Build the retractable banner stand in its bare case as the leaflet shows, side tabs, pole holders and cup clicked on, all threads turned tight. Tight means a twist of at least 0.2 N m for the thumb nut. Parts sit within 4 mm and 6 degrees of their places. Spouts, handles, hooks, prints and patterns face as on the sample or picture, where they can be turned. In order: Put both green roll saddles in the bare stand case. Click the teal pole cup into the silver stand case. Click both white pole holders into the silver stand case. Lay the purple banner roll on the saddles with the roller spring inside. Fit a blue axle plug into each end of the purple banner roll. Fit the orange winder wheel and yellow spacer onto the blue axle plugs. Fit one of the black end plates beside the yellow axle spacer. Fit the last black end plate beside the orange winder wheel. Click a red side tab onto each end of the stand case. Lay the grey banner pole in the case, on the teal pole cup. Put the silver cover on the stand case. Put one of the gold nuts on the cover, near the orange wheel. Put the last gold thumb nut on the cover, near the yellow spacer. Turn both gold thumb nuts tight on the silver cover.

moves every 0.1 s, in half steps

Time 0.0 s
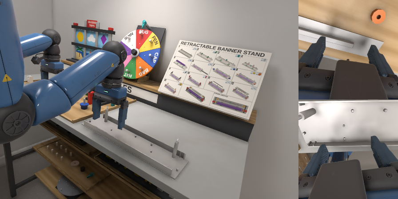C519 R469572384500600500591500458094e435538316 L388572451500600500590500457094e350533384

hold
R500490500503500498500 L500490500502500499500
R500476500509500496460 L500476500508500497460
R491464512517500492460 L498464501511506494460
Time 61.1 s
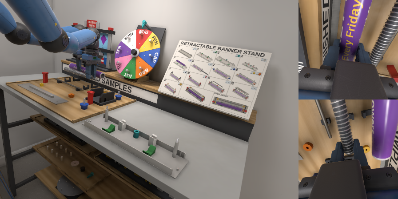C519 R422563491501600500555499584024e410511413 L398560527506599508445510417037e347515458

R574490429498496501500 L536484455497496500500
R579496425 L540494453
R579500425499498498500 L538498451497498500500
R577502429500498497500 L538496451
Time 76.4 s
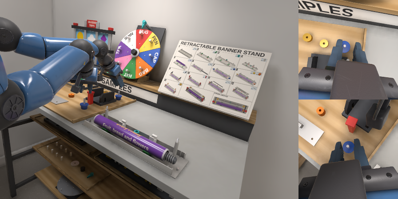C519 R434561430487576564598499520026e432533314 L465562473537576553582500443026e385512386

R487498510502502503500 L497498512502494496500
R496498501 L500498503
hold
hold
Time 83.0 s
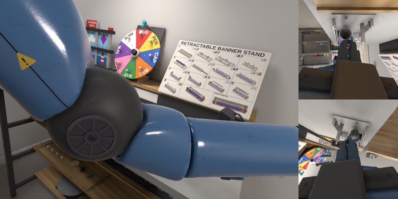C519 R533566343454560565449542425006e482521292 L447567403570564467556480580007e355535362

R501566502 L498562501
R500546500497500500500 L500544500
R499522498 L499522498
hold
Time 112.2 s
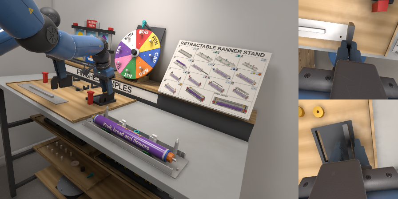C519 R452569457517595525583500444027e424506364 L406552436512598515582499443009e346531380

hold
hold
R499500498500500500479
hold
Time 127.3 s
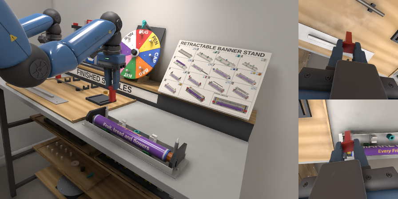C519 R465550415509599509590496456025e429523342 L383551473506600506595497469025e345521403

R570500430504504495500 L577500427503508498500
R569500428504506495500 L576500428502510496500
R569500428504506495500 L576500428502510496500
R567500429502504496500 L576500428500510497500
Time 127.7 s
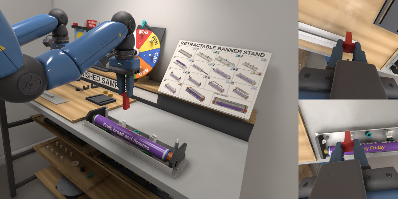C519 R480550399513598512588494452025e433527332 L400551457508599508593496463025e350524394

R567500429500504497500 L576500428500510497500
R567498429499506496500 L576500428500510497500
R566500428499506496500 L575500426500510500500
R566500425499506498500 L572498423498510501500
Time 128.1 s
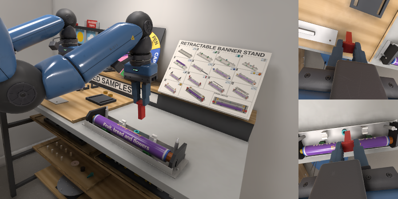C519 R495550383516598512586492449025e436529324 L417551440510599508590495456025e356524387

R566498425 L571498421497510502500
R566498425497504500500 L571500421495510504500
R566498425497506500500 L568498421496510505500
R563498425497506500500 L565498421495508506500
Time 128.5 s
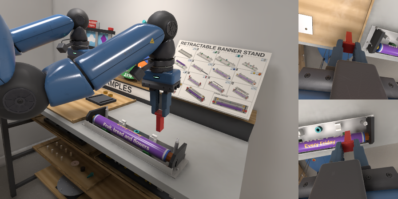C519 R511550364516598510583492445025e442528319 L434551420507600505586497448025e365521382

R560496427496504501500 L562498423493508508500
R555496433497504502500 L554498429493508508500
R543496450498504501500 L541498444496508505500
R528498467 L527498462498506504500
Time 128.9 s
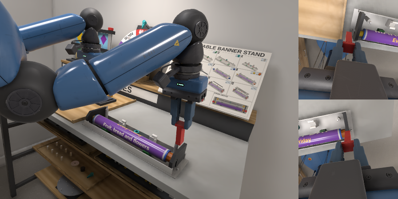C519 R523549349515599508582492443025e449526315 L446551405501600501582500443025e374516377

R511498484 L512498483498502501500
hold
R498498501
R498498501498500501500
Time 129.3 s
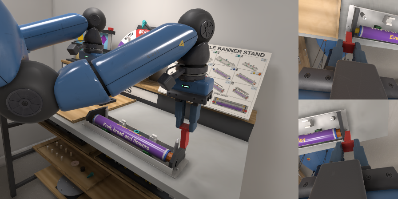C519 R525549347515599507582491443025e450526314 L448550403500600501582500443025e376515377

R500500500
hold
hold
hold
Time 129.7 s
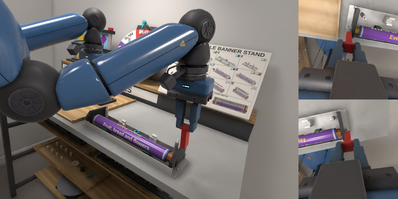C519 R525549347515599507582492443025e450526315 L448550403500600501582500443025e375515377

R501506502498502504500 L500500500
R504514502494502512500
R507522502492500516500 L500502500498500501500
R507524502492500516500 L502506499
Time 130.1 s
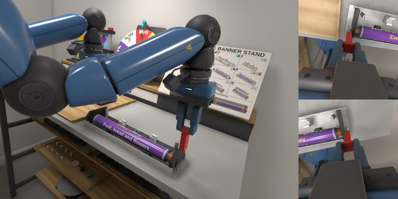C519 R526552348507600503582496443025e453523316 L448551403500600500582500443025e376515377

R506528501494500512500 L503518500
R503530500498500507500 L500532500
R500538500 L497550500
R498544501 L497562500499500498500
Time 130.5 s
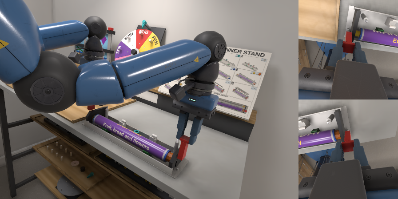C519 R527560348501600500582500443025e455522317 L448558403500600500582500443025e375516376

R498540501 L499554498
R500530500 L500538500
R500516500 L500520500
hold
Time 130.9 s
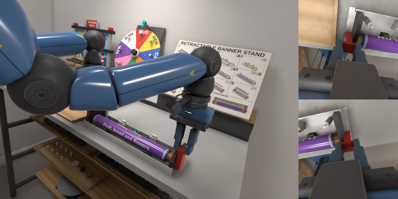C519 R526567348501600500582500443025e454523316 L448567403500600499582499443025e373517376

hold
R499498498
hold
hold
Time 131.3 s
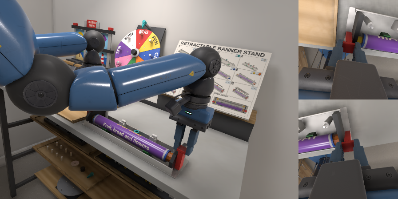C519 R526567348501600501582499443025e454523316 L448567403500600499582499443025e373517376

R500502500 L500502500
R499504498
R499506498 L500506500501500502500
R499508498 L500510500
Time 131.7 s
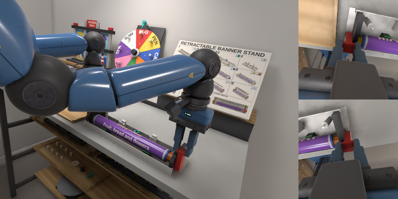C519 R526568348501600501582500443025e454523316 L448568403500600500582500443025e373517376

R500512500 L500512500
R500514500 L500512500
R500508500
hold
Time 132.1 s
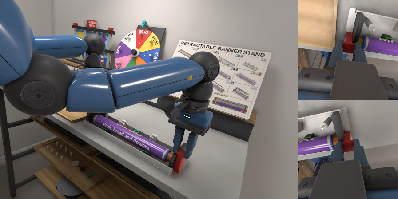C519 R526569348501600501582499443025e453523316 L448570403500600500582500443025e373517376

hold
R500514500 L500514500
R500522500 L500522500
R500528500 L500528500
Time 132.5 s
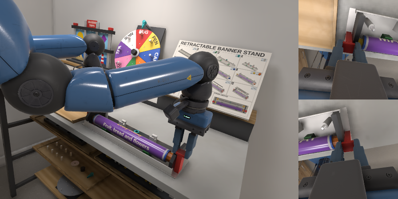C519 R526569348502600501582499443025e454523316 L448570403501600500582500443025e374516376

R500536500 L500536500
hold
hold
hold
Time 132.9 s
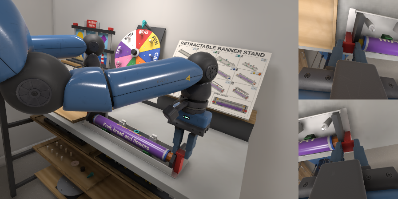C519 R526570348503600501582499443025e454523316 L448570403501600500582500442025e374516376

hold
R500526500498500504510 L500526500498500501510
R500516500498500501500 L500516500
R499508498 L500508500
